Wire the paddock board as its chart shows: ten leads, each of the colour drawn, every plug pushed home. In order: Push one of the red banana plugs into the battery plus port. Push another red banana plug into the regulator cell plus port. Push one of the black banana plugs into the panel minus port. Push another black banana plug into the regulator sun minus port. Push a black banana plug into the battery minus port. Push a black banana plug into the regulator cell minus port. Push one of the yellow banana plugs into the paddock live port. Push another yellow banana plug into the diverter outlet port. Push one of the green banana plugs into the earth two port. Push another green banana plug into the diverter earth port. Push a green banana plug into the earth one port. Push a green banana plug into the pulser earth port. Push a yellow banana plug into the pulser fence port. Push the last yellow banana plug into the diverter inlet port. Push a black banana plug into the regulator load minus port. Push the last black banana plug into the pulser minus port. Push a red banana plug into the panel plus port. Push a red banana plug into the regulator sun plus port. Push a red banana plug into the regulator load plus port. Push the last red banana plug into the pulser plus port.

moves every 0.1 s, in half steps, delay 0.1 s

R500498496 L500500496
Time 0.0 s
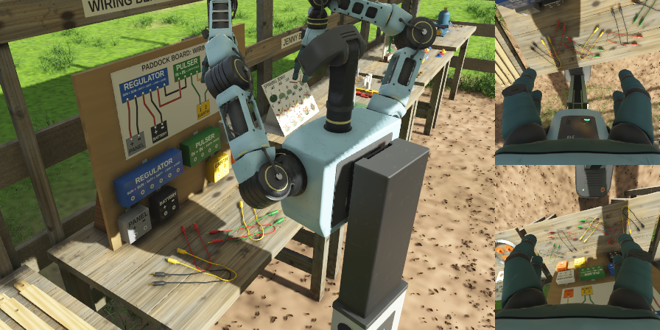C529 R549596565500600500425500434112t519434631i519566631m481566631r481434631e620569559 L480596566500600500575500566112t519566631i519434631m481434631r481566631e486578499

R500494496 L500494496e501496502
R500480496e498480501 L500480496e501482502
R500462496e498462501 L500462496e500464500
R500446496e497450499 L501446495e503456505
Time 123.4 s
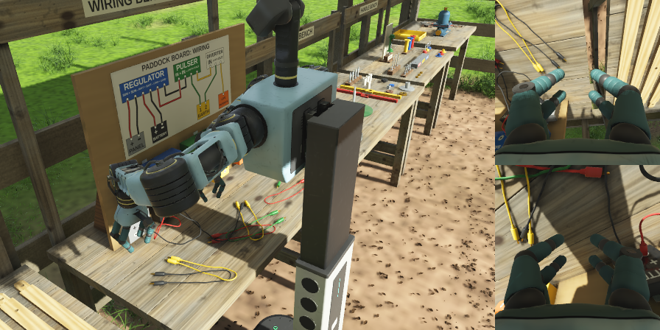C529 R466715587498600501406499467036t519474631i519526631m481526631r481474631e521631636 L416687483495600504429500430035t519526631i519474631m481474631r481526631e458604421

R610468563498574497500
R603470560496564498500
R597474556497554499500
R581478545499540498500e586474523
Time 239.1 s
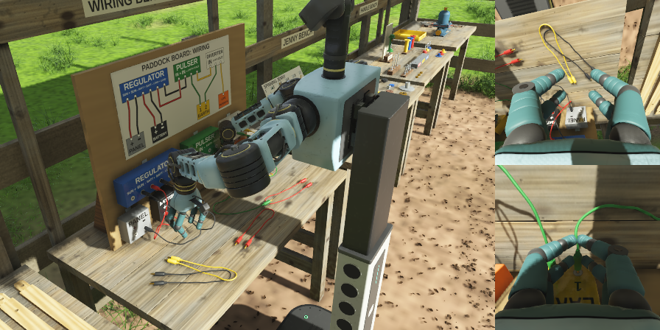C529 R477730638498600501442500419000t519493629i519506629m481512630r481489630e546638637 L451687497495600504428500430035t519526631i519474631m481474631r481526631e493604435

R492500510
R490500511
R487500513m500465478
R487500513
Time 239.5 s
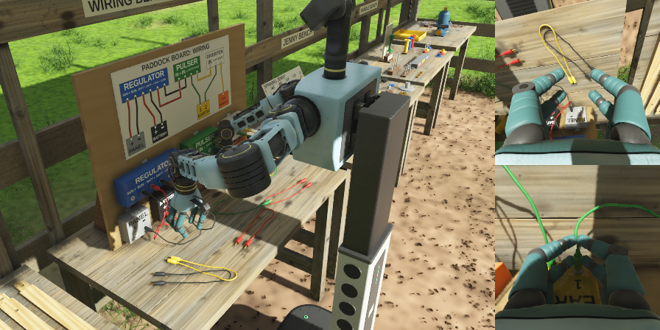C529 R476731638499600501442500419000t519493629i519506629m481512630r481489630e544639634 L451687497495600504428500430035t519526631i519474631m481474631r481526631e493605435

R485498514
R484498516
R482498517
R482498517
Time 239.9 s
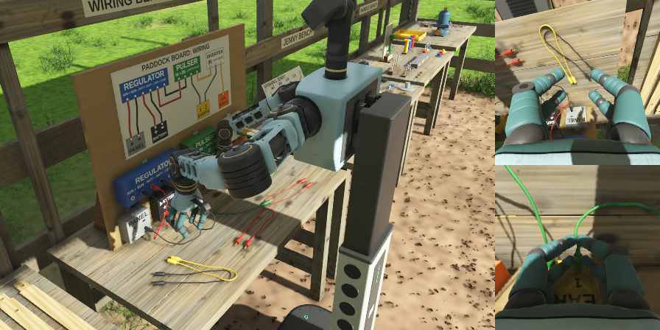C529 R475731639499600501442500419000t519493629i519506629m481512630r481489630e542640631 L452687497495600505428500430035t519526631i519474631m481474631r481526631e493605435

hold
hold
hold
hold
R499498505t500517490i500474482m500468480r500531480
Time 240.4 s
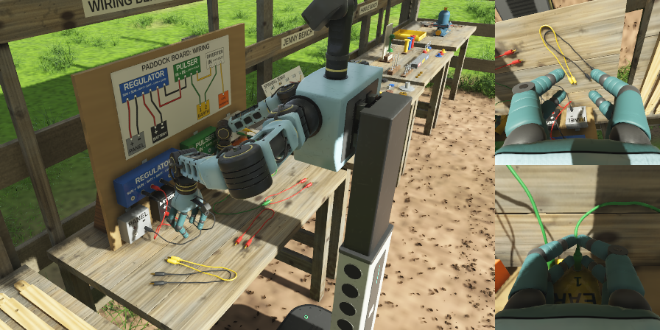C529 R475731639499600501442500419000t519493629i519506629m481512630r481489630e541640630 L452687497495600505428500430035t519526631i519474631m481474631r481526631e493605435

R509498499500500500500t500507496i500487492m500481490r500519490
R511496498t500494501i500505500m500499498r500500498
R511492496t500488503i500513503m500507501r500492501
R521478488t500487503i500515503m500507501r500491501e518478534
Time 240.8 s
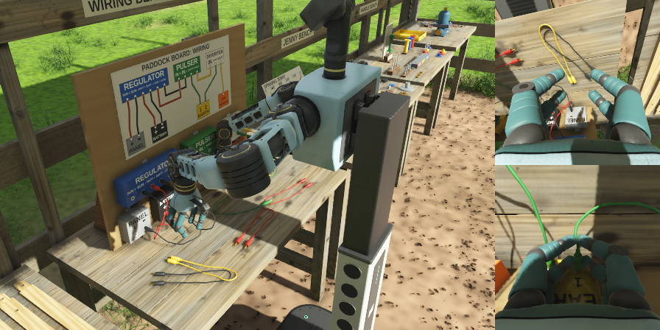C529 R475731639499600501442500419007t519487630i519511629m481515630r481486630e543639634 L450687498495600504428500430035t519526631i519474631m481474631r481526631e493605435

R533464478500504500500t500492501i500512502m500507501r500492501e526468547
R551458460500522500500t500498500i500505500m500503500r500497500
R559460451497538499500i500501500
R548472460497536499500i500499500r500501500
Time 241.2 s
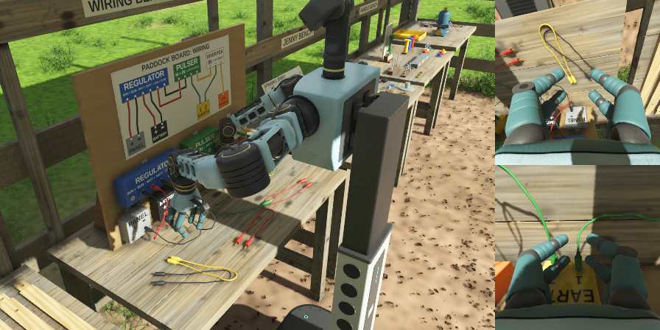C529 R482725634499600502434500425024t519480631i519521631m481520631r481480631e549633643 L451687497495600505428500430035t519526631i519474631m481474631r481526631e493604435

hold
R512494493i500499500
hold
hold
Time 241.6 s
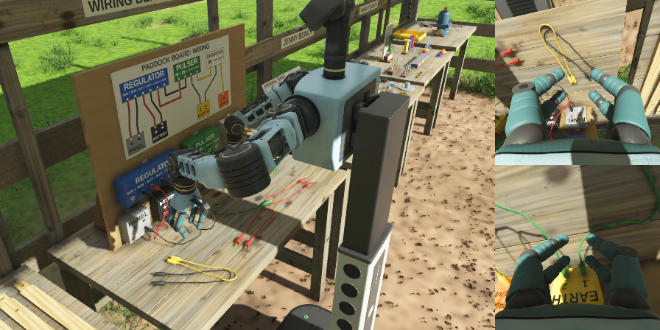C529 R485723631499600501427500431023t519480631i519520631m481520631r481481631e552632646 L451687497495600504428500430035t519526631i519474631m481474631r481526631e493605435

R521496476500534500500t500494500i500506500m500506500r500494500
R539494451500568500500r500493500
R551492437500592500500e521498515
R553492436497600499500e519500512
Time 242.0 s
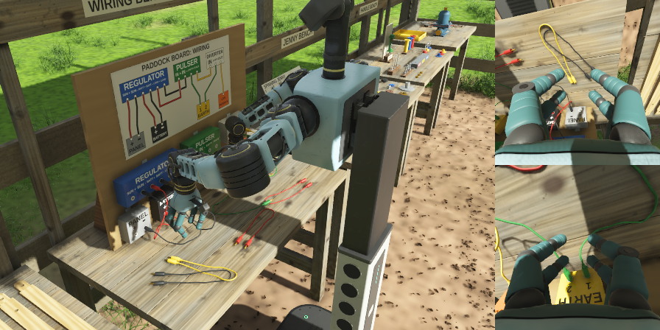C529 R489722626500600501413500450033t519475631i519524631m481524631r481476631e554632647 L451687498495600504428500430035t519526631i519474631m481474631r481526631e493605435

R550494440497602499500r500499500e518502510
R548494444497604499500
R545494447499604498500
R545494450498604501500
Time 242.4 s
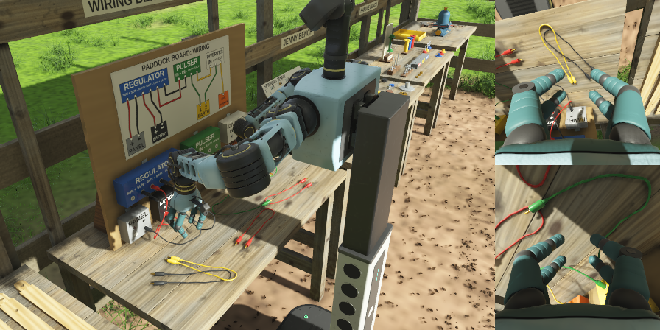C529 R498721615500600500401500516035t519474631i519526631m481526631r481474631e558633649 L451687497495600504428500430035t519526631i519474631m481474631r481526631e493605435

R550494451498604501500
R555496451498602501500e526518505
R554504454499592498500
R548516460499578498500
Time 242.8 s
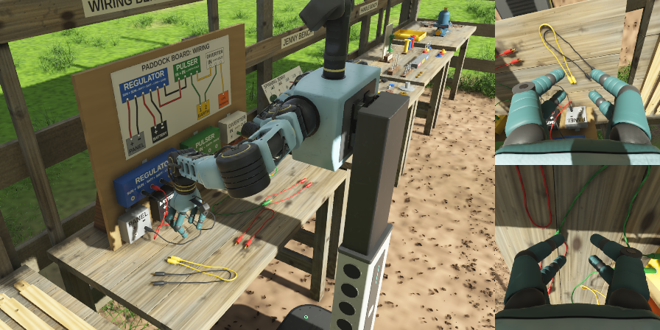C529 R505720607499600500423500564035t519474631i519526631m481526631r481474631e562636650 L451687497495600504428500430035t519526631i519474631m481474631r481526631e493604435

R535532472500556500500
R520542486500534500500
R509534495500516500500
hold
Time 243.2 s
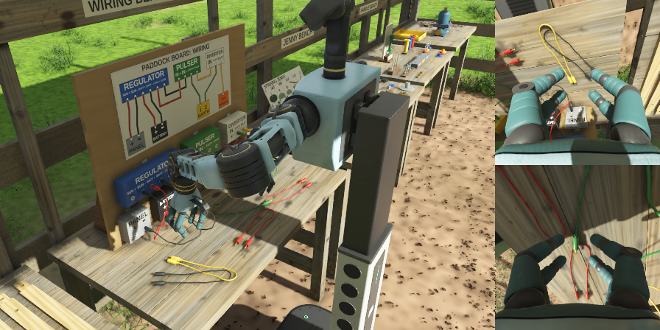C529 R511726603500600500447500585035t519474631i519526631m481526631r481474631e564641648 L451687497495600504428500430035t519526631i519474631m481474631r481526631e493605435

R503504501
hold
hold
R504512502499500503500t500510500i500495500m500490500r500510500
R505528501498500504500
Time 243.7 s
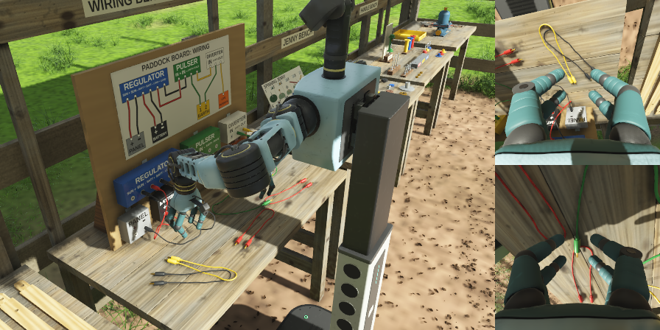C529 R511727603500600500448500586032t519476631i519525631m481524631r481476631e564642648 L451687497495600504428500430035t519526631i519474631m481474631r481526631e493604435

R508542502496502505500t500505500i500495500m500495500r500505500
R508548502497502507500t500503500i500495500m500496500r500504500
R505548501i500495500
R503546501t500502499i500497499m500497499r500502499e498516489
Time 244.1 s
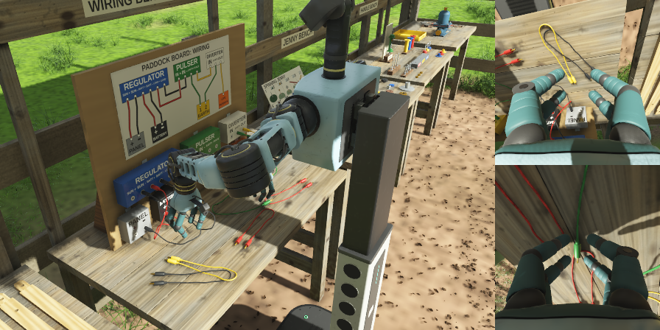C529 R511734603498600498449500586020t519483631i519520631m481517631r481483631e566645647 L451687497495600504428500430035t519526631i519474631m481474631r481526631e493604435

R503538501499500503500t500508497i500489496m500488496r500511496e494512490
R503530501t500501500i500498500m500499500r500501500
R503522501t500498501m500502501
R503514501
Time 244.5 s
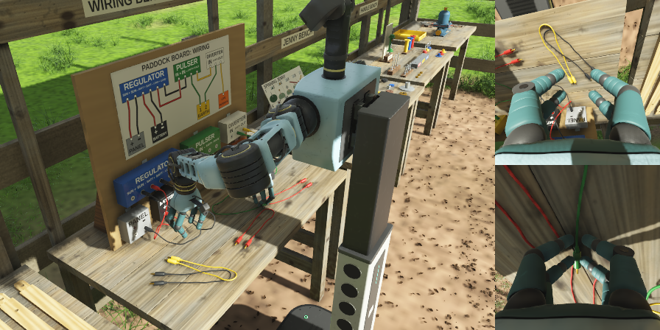C529 R511741603496600498449500586011t519486630i519514630m481513630r481487630e565647645 L451687497495600504428500430035t519526631i519474631m481474631r481526631e493605435

R503508501m500503501r500497501
R502504499t500504500i500496500m500496500r500503500
R502504499
R502506499t500505500i500495500r500504500
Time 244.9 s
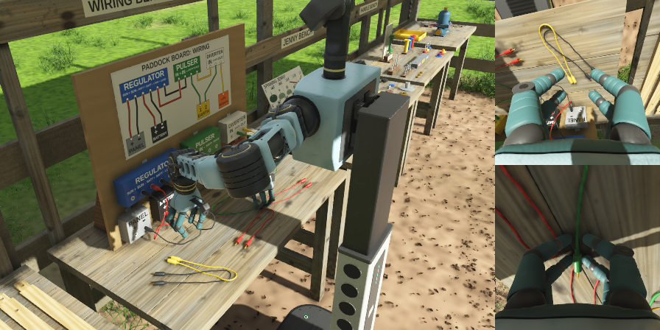C529 R511742603496600498449500586009t519488631i519513631m481514631r481486631e565647645 L451687497495600504428500430035t519526631i519474631m481474631r481526631e493605435

Rt500501499i500498499m500497499r500503499
R503508501t500506497i500490495m500488495r500511495
Rt500512494i500481490m500478490r500521490
R503508501t500515492i500477487m500473485r500526486
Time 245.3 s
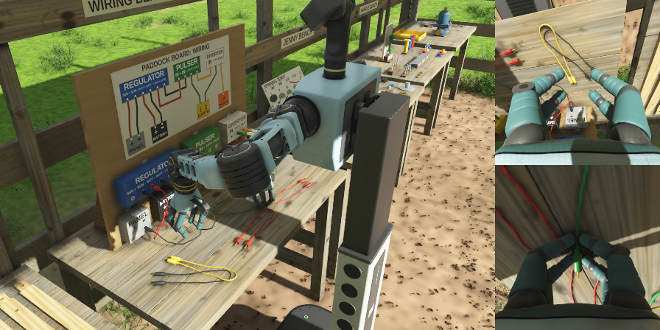C529 R511742603496600499449499586000t519492629i519507628m481513630r481487630e565648644 L451687497495600504428500430035t519526631i519474631m481474631r481526631e493605435

Rt500509495i500485492m500477489r500522489
Rt500502499i500495498m500487495r500513495
Rt500495501i500505501m500497499r500503499
Rt500495502i500506502r500502500
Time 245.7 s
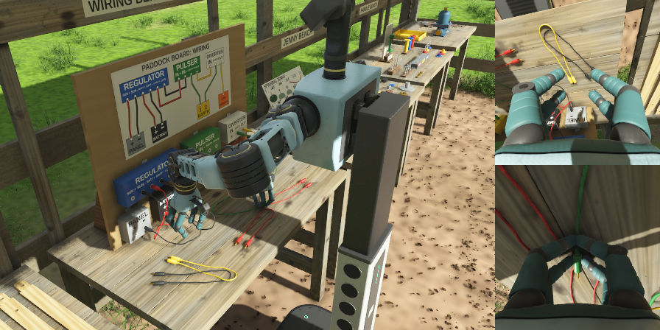C529 R511742603497600499449500586000t519491629i519506628m481513630r481487630e565648644 L451687497495600504428500430035t519526631i519474631m481474631r481526631e493605435

R503508501
Rt500505498i500494497m500487495r500512495
R503504501498500501500t500513493i500482490m500477489r500522489
R499496498t500515492i500479487m500474486r500526486
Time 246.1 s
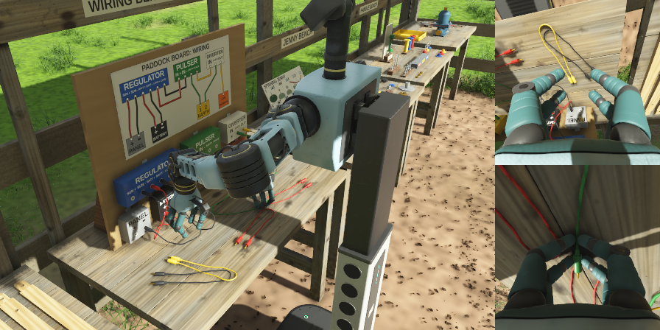C529 R511742603497600498449500586000t519493628i519504627m481512630r481488630e565648644 L451687497495600504428500430035t519526631i519474631m481474631r481526631e493605435

R493490497498498501500t500510494i500484490m500475487r500524487
R485490495498494501500t500503499i500494497m500484494r500516494
R480494493498492501500t500497501i500503501m500494498r500506498
R481500492t500494503i500507503m500497500r500502500
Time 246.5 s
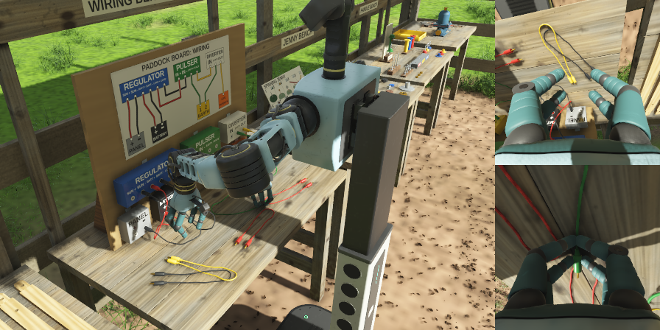C529 R509741603497600497447500585000t519492628i519505627m481512630r481487630e563648644 L451687498495600504428500430035t519526631i519474631m481474631r481526631e493605435

R484500493501494502500t500495502i500507502m500497499
Rt500495502i500507503m500499500r500501500
R497500499t500495501i500508502m500502500r500498500
Rt500495501i500507502m500504500r500497500
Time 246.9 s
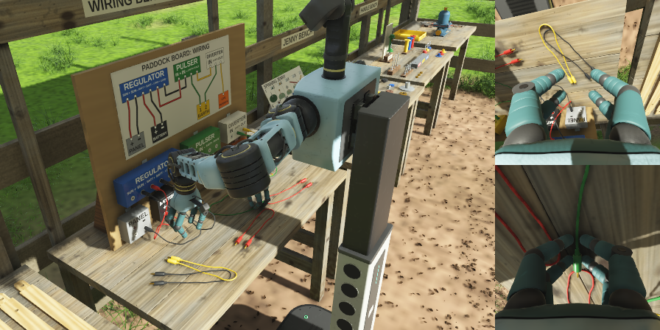C529 R507742602496600498445500583013t519485631i519514630m481514631r481485631e562648643 L451687497495600504428500430035t519526631i519474631m481474631r481526631e493605435

Rr500497500
hold
hold
R502498499501500497500
R502496499t500501500i500499500
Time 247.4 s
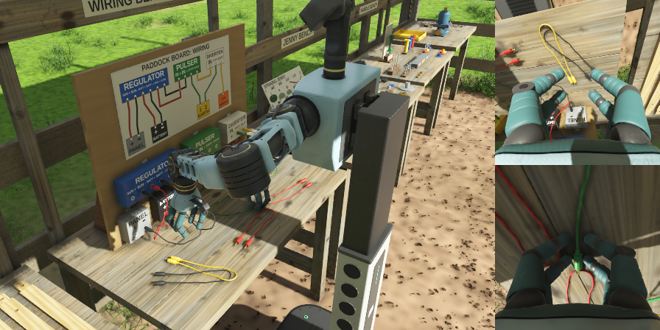C529 R507742602497600498445500583019t519482631i519518631m481517631r481483631e561648642 L451687497495600504428500430035t519526631i519474631m481474631r481526631e493605435

R502494499502500496500
R503496501502500496500
hold
R501498502
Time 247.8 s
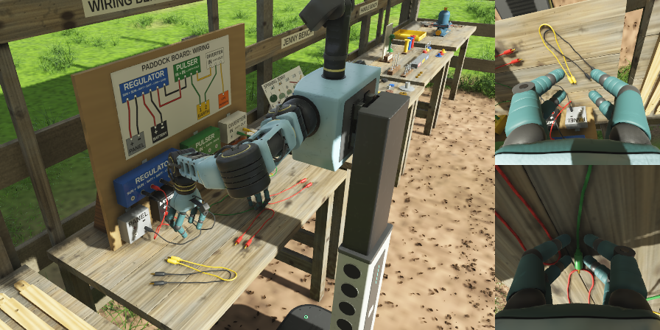C529 R507741601499600499445500583017t519483631i519517631m481517631r481483631e560648642 L451687497495600504428500430035t519526631i519474631m481474631r481526631e493605435

hold
hold
hold
R504502502502500499500t500502499i500498499m500498499r500502499
R504504502t500507497i500489496m500489496r500511496
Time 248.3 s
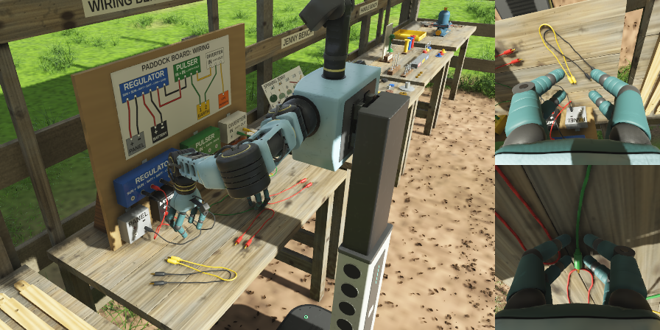C529 R507741602499600499445500583016t519484631i519516631m481517631r481483631e560648642 L451687497495600504428500430035t519526631i519474631m481474631r481526631e493605435

R504508502t500504499i500494498m500495498r500506498
R503510501t500508497i500486495m500487495r500514495
R503508501t500496502i500505502m500504502r500496502
R503508501t500500502i500501503m500506503r500495502
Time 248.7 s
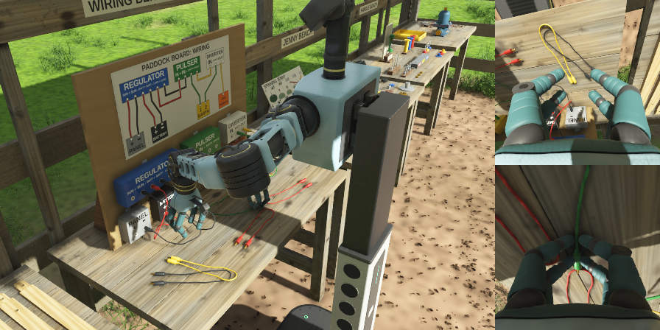C529 R507742602500600500445500583000t519491628i519506628m481511628r481489629e560648641 L451687497495600504428500430035t519526631i519474631m481474631r481526631e493605435

R503508501500500500500t500500502r500495502
R501506502t500501501i500502502m500502501r500498501
R501506502t500504498i500494497m500492497r500509497
R501508502t500511495i500483491m500480492r500520492
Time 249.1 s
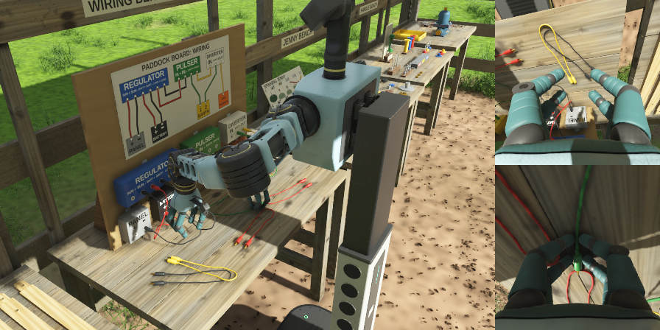C529 R507742602500600500445500583005t518489631i519510631m481515631r481485631e560648641 L451687497495600504428500430035t519526631i519474631m481474631r481526631e493605435

Rt500517491i500475485m500472486r500528486
R503508501
hold
hold
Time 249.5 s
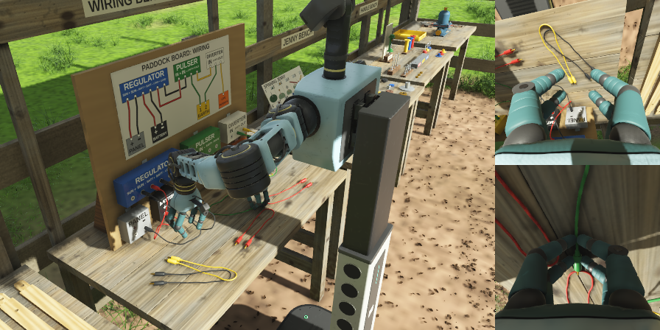C529 R507743602500600500445500583000t519491629i519507629m481512630r481488630e560649641 L451687497495600504428500430035t519526631i519474631m481474631r481526631e493605435

R503482501500498500500
R500456500500492500500e499476517
R489424502500472500500e492456526
R481408504500450500500r500526486e486446527
R474406511500426500500m500474486e479440524
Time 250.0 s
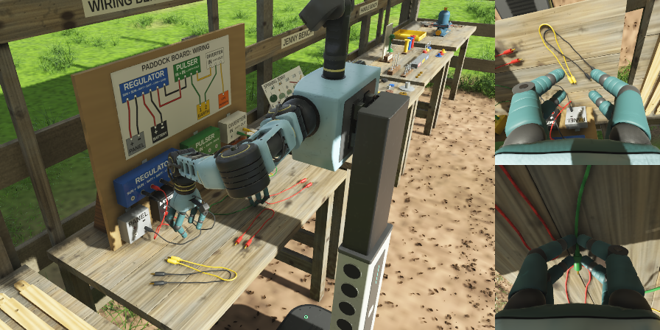C529 R505735602500600501437500578000t519491629i519507629m481512630r481489630e559643644 L451687498495600504428500430035t519526631i519474631m481474631r481526631e493605435

R466410518500412500500
R461416521500404500500
R461420524502400499500
R462424525502398499500
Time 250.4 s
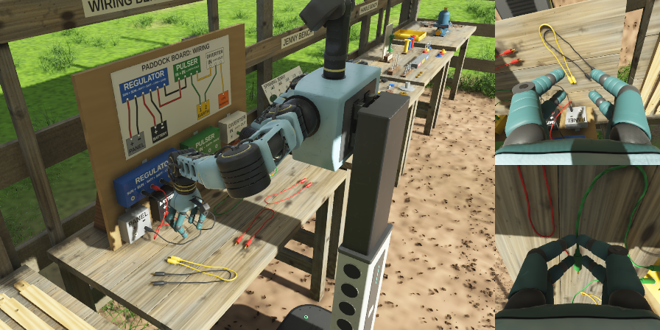C529 R498718605500600501404499530000t519491629i519507629m481512630r481489630e555633647 L451687497495600504428500430035t519526631i519474631m481474631r481526631e493605435

R463428527502398499500
R460430531500398500500e481450504
R459430536500398500500
R453430542500400500500
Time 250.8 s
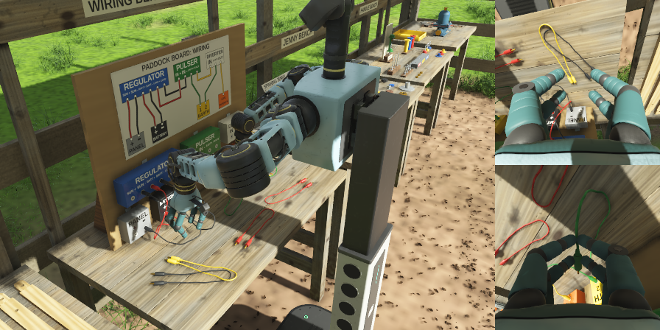C529 R491705610499600501405500469000t519491629i519507629m481512630r481489630e552624648 L451687497495600504428500430035t519526631i519474631m481474631r481526631e493604435

R447432548502404499500
R440442552503414501500
R437456554501428502500
R441476549501452502500
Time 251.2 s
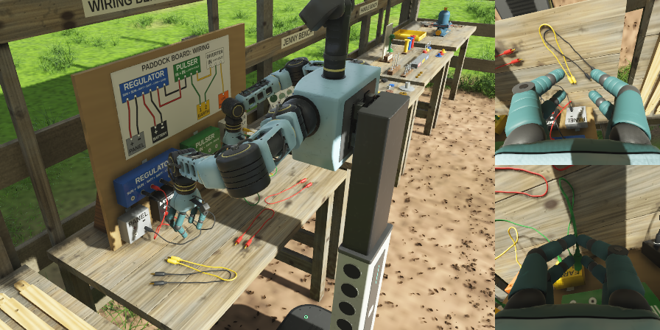C529 R482696618499600501429500429000t519491629i519507629m481512630r481489630e549619647 L451687497495600504428500430035t519526631i519474631m481474631r481526631e493604435

R450490541
R470498527
hold
hold
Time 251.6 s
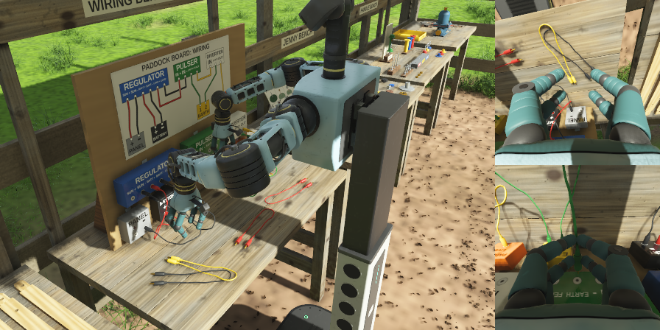C529 R474694624499600501441500419000t519491629i519507629m481512630r481489630e546620644 L451687497495600504428500430035t519526631i519474631m481474631r481526631e493604435

hold
R504500500
hold
hold
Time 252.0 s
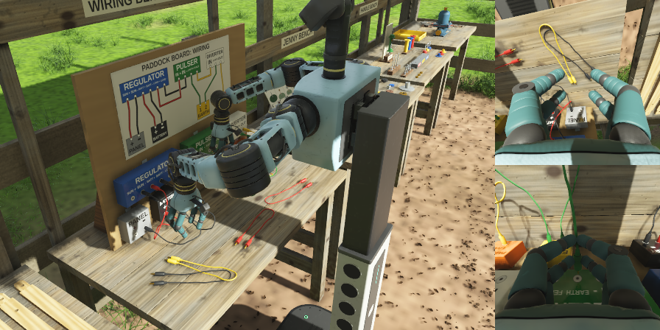C529 R474694624499600501441500419000t519491629i519507629m481512630r481489630e546620644 L451687497495600504428500430035t519526631i519474631m481474631r481526631e493604435

hold
R503500501
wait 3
R501498502
R498498504
R495498508500502500500
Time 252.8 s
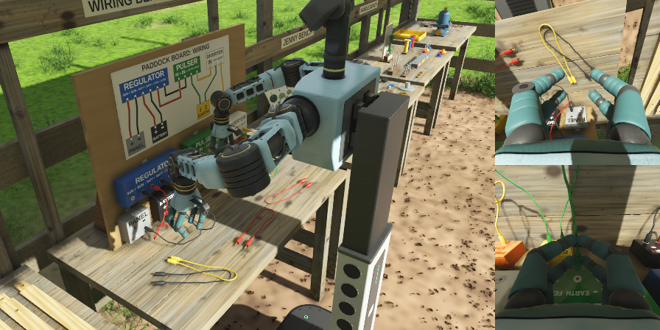C529 R473694624499600501441500419000t519491629i519507629m481512630r481489630e546620644 L451687497495600504428500430035t519526631i519474631m481474631r481526631e493604435

R493498509
R493498509
R493498509e491494493
R495498508
